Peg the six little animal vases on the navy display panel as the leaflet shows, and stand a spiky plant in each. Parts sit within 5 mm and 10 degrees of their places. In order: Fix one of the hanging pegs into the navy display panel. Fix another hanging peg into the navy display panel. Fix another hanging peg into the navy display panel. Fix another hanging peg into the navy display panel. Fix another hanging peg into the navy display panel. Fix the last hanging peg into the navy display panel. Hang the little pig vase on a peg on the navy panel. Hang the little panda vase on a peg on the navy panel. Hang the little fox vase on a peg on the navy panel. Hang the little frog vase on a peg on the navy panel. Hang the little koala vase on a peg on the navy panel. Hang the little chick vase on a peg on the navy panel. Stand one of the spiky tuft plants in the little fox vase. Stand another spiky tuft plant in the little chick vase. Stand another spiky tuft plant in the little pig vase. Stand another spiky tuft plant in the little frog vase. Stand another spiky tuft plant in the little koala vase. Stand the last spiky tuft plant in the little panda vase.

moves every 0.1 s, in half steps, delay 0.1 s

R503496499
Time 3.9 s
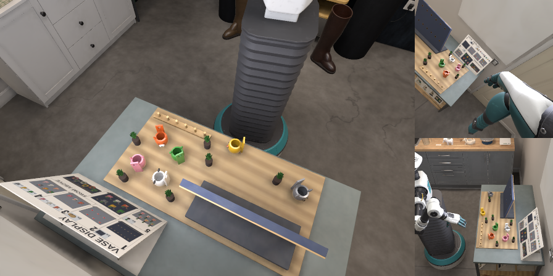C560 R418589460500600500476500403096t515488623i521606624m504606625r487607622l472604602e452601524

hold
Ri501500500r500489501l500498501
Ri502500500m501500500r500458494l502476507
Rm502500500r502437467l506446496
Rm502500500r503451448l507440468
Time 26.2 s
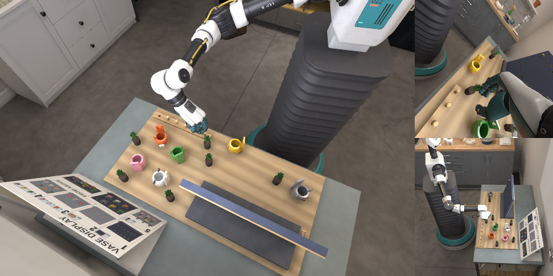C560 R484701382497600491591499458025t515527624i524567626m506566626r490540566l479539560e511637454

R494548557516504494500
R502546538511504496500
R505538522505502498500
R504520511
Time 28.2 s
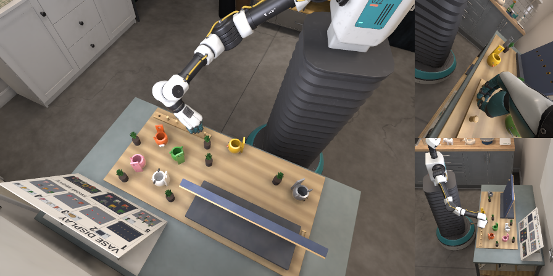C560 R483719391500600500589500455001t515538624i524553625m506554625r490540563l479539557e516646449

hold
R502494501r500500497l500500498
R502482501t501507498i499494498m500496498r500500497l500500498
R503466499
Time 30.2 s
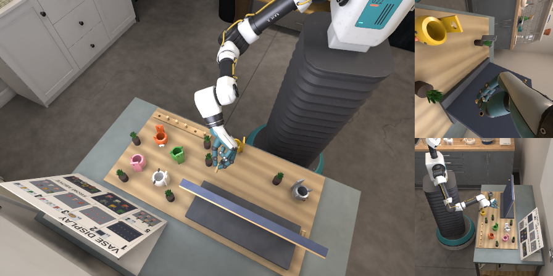C560 R510692334467561429594517470000t515537624i524552626m506553625r490543556l478542551e527659449

R565502444466494517500
R567500445466496517500
R564500450468498518500
R558500454470498517500
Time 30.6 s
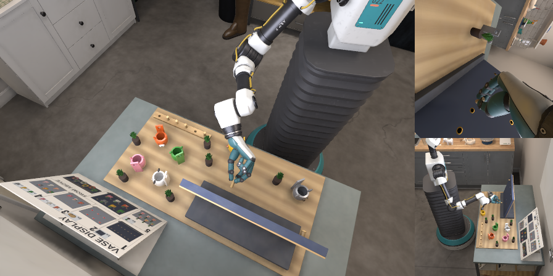C560 R523692322463538415593521469000t515537624i524552626m506553625r490543556l478542551e542672444

R538502460476500513500
R520504465485500509500
R507502479
R503498493497500501500
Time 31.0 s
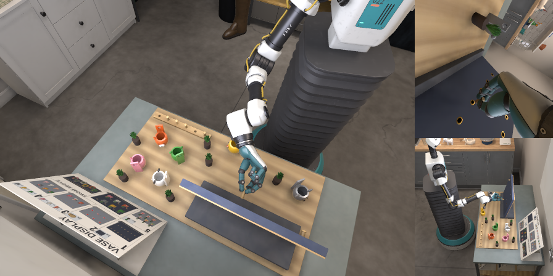C560 R528692315461525412591524466000t515537624i524552626m506553625r490543556l478542551e550676440

hold
hold
R502498501
R501500498
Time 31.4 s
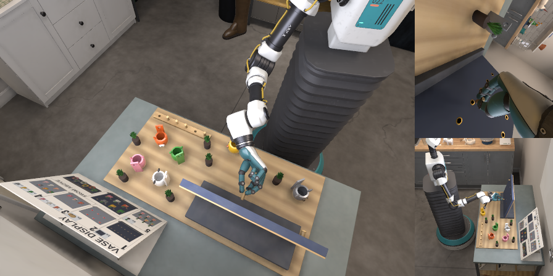C560 R528692314461524411591524466000t515537624i524552626m506553625r490543556l478542551e551676439

R499500493
R500502489499502502500
R500502489
R500504491
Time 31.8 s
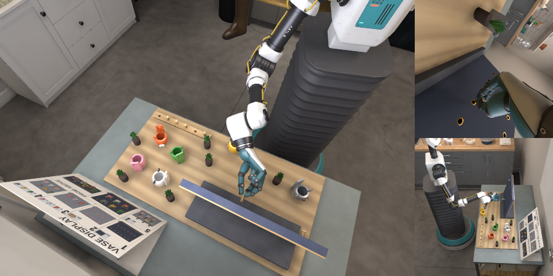C560 R527693313460524412591524465000t515537624i524552626m506553625r490543556l478542551e551676438

R498500490
R498500490
R497500492
R498500495
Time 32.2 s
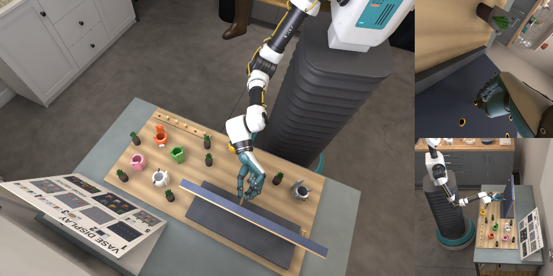C560 R526694310460524412591524465000t515537624i524552626m506553625r490543556l478542551e552676435

R498498495
R499498493
R499498493
R499500493
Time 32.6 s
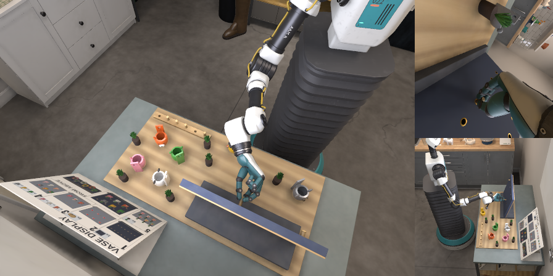C560 R525694309460524412591524465000t515537624i524552626m506553625r490543556l478542551e552675433

R504496502
hold
hold
hold
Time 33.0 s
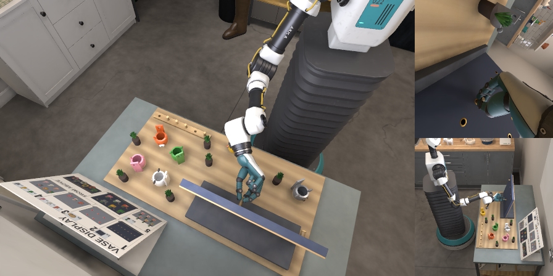C560 R526694309460524412591524465000t515537624i524552626m506553625r490543556l478542551e552675433

hold
R502498501
R505496504
R509494515
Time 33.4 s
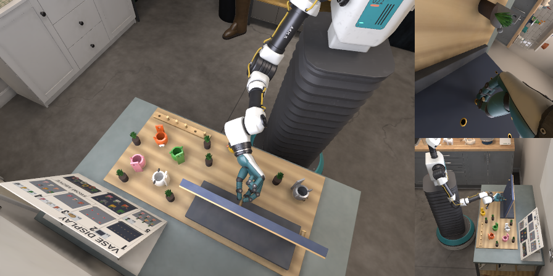C560 R526694309460524412591524465000t515537624i524552626m506553625r490543556l478542551e552675434

R513490524
R516488527
R513488524
R509492515
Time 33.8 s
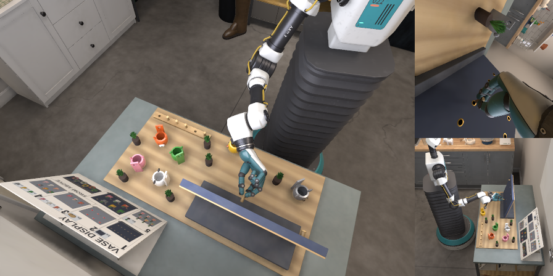C560 R528693314460524412591524465000t515537624i524552626m506553625r490543556l478542551e552676439

hold
hold
hold
hold
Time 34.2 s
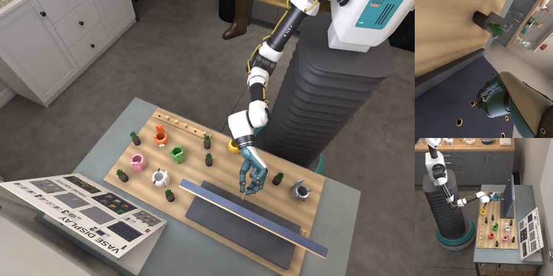C560 R528693315460524412591524465000t515537624i524552626m506553625r490543556l478542551e552676440

R503498499
R500498496499502502500
R500500491
R498500490499502502500
R499500488499504502500
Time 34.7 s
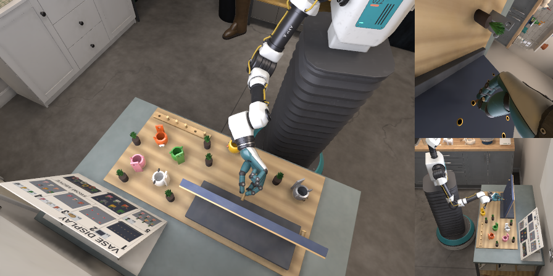C560 R528693314459523412590525464000t515537624i524552626m506553625r490543556l478542551e553677439

R498500490
R498500490
R498498490
R498498490
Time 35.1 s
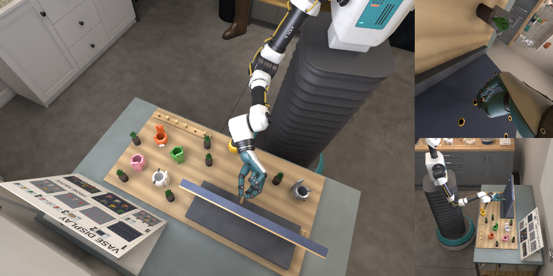C560 R527694311457523413589525463000t515537624i524552626m506553625r490543556l478542551e554677436

R497500492
R498500495
R500498496
R499498493
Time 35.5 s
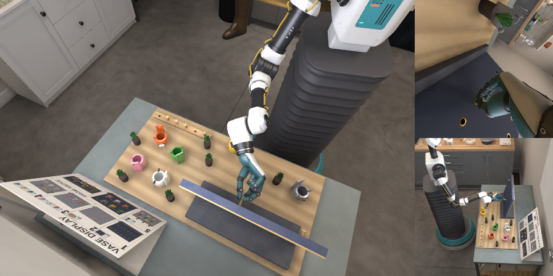C560 R526694309457523413589525463000t515537624i524552626m506553625r490543556l478542551e554676434

R499498493
R504496502
hold
hold
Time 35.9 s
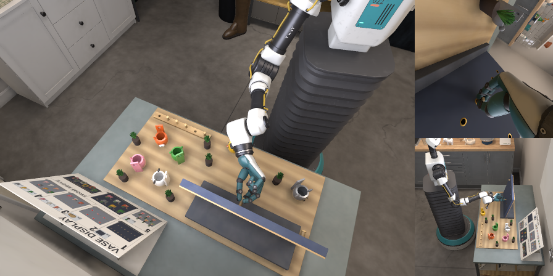C560 R526694309457523413589525463000t515537624i524551626m506553625r490543556l478542551e554676433

R502496501
hold
hold
R508494512
R513490524
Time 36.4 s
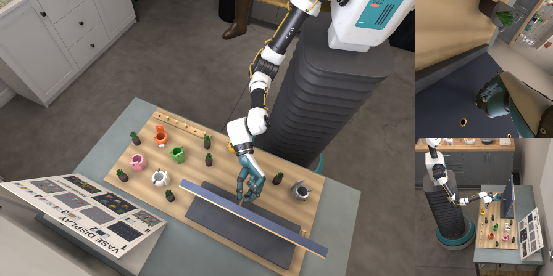C560 R526694309457523413589525463000t515537624i524551626m506553625r490543556l478542551e554676434

R515488529
R514488526
R510492516
hold
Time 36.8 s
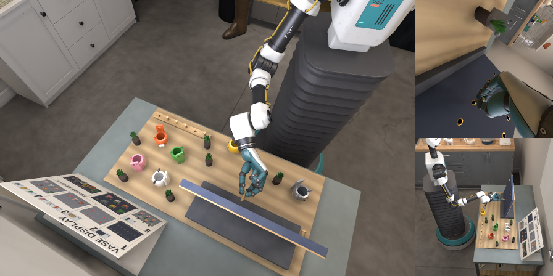C560 R528693314457523413589525463000t515537624i524551626m506553625r490543556l478542551e554677439

hold
hold
hold
hold
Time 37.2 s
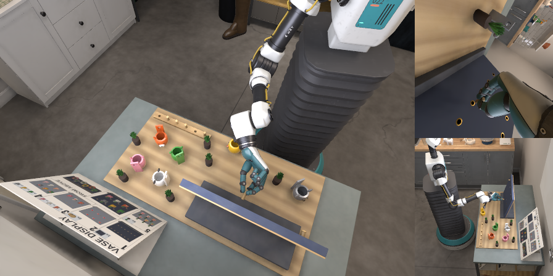C560 R528693314457523413589525463000t515537624i524551626m506553625r490543556l478542551e554677440

R502498501
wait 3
R501498498
R498498495
R498498490
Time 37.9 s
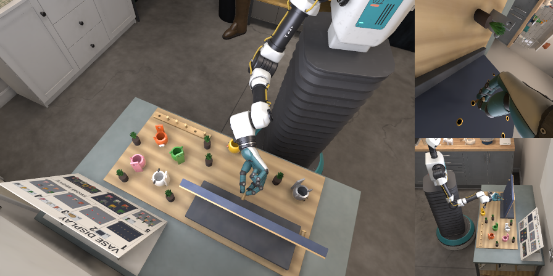C560 R528693314457523413589525463000t515537624i524551626m506553625r490543556l478542551e554677439

R499498488501498498500
R499498488
R498500490
R498500490
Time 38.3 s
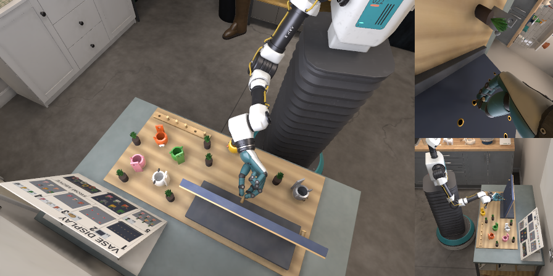C560 R527694311458524412590525463000t515537624i524551626m506553625r490543556l478542551e553676436

R498498490
R497498492
R498500495
R500500496
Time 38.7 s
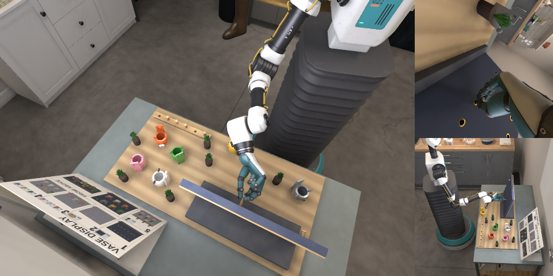C560 R526694310458524412590524463000t515537624i524551626m506553625r490543556l478542551e553676434

R499498493
R499498493
R499498493
R497500492
